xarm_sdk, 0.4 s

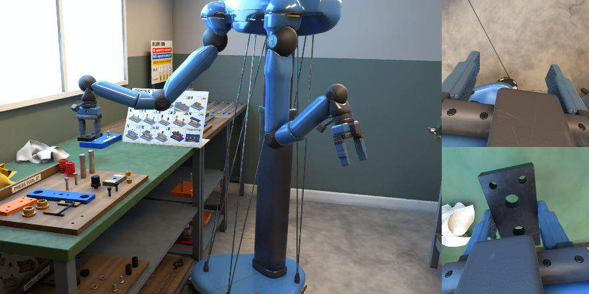R 602 -414 960, 0 0 -100, -68 73 0, 58. L 49 553 999, -4 40 -92, 100 9 0, 94. Base. Camera 1214 1389 1376, -57 -78 -24, -81 59 2
right.set_servo_cartesian([601.5, -414.3, 960.2, -179.8, 0.1, -136.9])
right.set_gripper_position(522)
left.set_servo_cartesian([49.3, 552.7, 998.6, -179.8, -23.4, 94.8])
left.set_gripper_position(850)
base.move(0.0, 0.0, 0.0)

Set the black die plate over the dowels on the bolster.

right.set_servo_cartesian([597.7, -420.6, 962.3, -179.7, 0.1, -136.9])
right.set_gripper_position(432)
left.set_servo_cartesian([49.7, 553.9, 997.7, -179.8, -23.4, 94.8])
